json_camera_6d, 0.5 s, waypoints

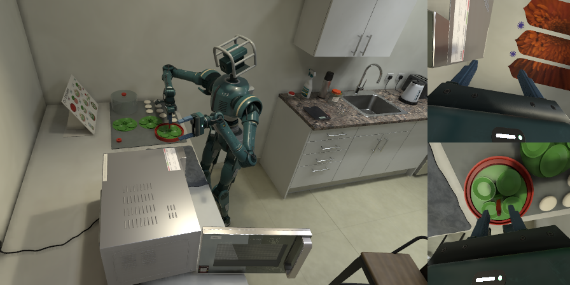R -307 -156 1908, -10 80 59, -31 -59 75, 41. L -159 -60 1323, -83 32 -45, 3 -79 -62, 88. Base. Camera 2056, 11 -80 -59
{"right": {"position": [-0.307, -0.156, 1.908], "rotation": [-0.945, 0.106, -0.310, -0.310, -0.590, 0.745], "gripper": 0.041}, "left": {"position": [-0.159, -0.060, 1.323], "rotation": [0.550, 0.528, -0.647, 0.027, -0.786, -0.618], "gripper": 0.088}, "base": [0.000, 0.000, 0.000]}

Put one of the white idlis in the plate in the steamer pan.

{"right": {"position": [-0.308, -0.242, 1.956], "rotation": [-0.878, 0.209, -0.430, -0.468, -0.561, 0.683], "gripper": 0.070}, "left": {"position": [-0.158, -0.060, 1.322], "rotation": [0.549, 0.521, -0.654, 0.024, -0.792, -0.611], "gripper": 0.088}, "base": [0.000, 0.000, 0.000]}
